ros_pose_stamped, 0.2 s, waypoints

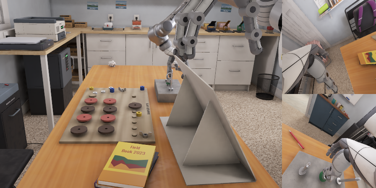R 323 -536 100, 0 0 -100, -89 46 0, 43, tips 13 19 135, 26 78 135, 7 79 135, -11 43 71. L 638 283 389, 0 0 -100, -100 0 0, 104, tips 9 10 133, 25 -112 135, 6 -113 135, -11 -113 131. Base. Camera 864 626 453, -27 -90 -34, -96 28 2
right_pose: {position: {x: 0.3228, y: -0.5364, z: 0.1000}, orientation: {x: -0.521, y: 0.853, z: 0.001, w: 0.001}}
right_gripper: {position: 0.0433}
right_thumb: {thumb_x: 0.0133, thumb_y: 0.0190, thumb_z: 0.1346}
right_index: {index_x: 0.0258, index_y: 0.0784, index_z: 0.1353}
right_middle: {middle_x: 0.0066, middle_y: 0.0787, middle_z: 0.1352}
right_ring: {ring_x: -0.0109, ring_y: 0.0433, ring_z: 0.0714}
left_pose: {position: {x: 0.6379, y: 0.2830, z: 0.3886}, orientation: {x: 0.707, y: -0.707, z: -0.001, w: 0.001}}
left_gripper: {position: 0.1037}
left_thumb: {thumb_x: 0.0088, thumb_y: 0.0100, thumb_z: 0.1331}
left_index: {index_x: 0.0249, index_y: -0.1124, index_z: 0.1348}
left_middle: {middle_x: 0.0065, middle_y: -0.1126, middle_z: 0.1353}
left_ring: {ring_x: -0.0113, ring_y: -0.1133, ring_z: 0.1313}
base: {forward: 0.0000, left: 0.0000, turn_left: 0.000}

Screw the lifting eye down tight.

right_pose: {position: {x: 0.3200, y: -0.5255, z: 0.0998}, orientation: {x: -0.520, y: 0.854, z: 0.002, w: 0.000}}
right_gripper: {position: 0.0370}
right_thumb: {thumb_x: 0.0143, thumb_y: 0.0260, thumb_z: 0.1336}
right_index: {index_x: 0.0258, index_y: 0.0785, index_z: 0.1353}
right_middle: {middle_x: 0.0066, middle_y: 0.0787, middle_z: 0.1351}
right_ring: {ring_x: -0.0108, ring_y: 0.0433, ring_z: 0.0715}
left_pose: {position: {x: 0.6380, y: 0.2835, z: 0.3885}, orientation: {x: 0.707, y: -0.707, z: -0.001, w: 0.000}}
base: {forward: -0.0001, left: 0.0000, turn_left: 0.000}
